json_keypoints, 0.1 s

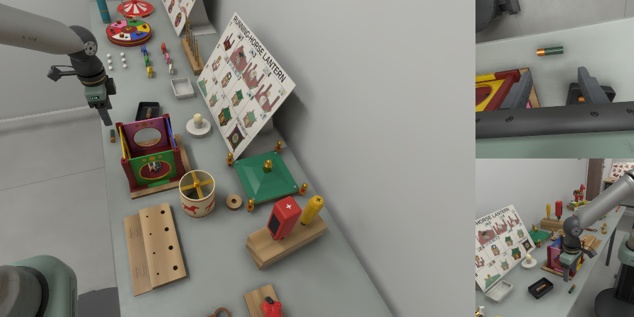R 500 -242 97, 0 0 -100, 100 -8 0, 61. Base. Camera -187 -355 684, 55 -27 -79, -35 -93 8
{"arm": {"points": [499.2, -242.1, 217.4, 459.1, -239.3, 97.3, 540.2, -245.4, 97.6]}, "base": [0.0, 0.0, 0.000]}

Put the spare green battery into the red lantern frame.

{"arm": {"points": [493.3, -231.6, 217.4, 453.1, -229.6, 97.3, 534.3, -234.3, 97.6]}}
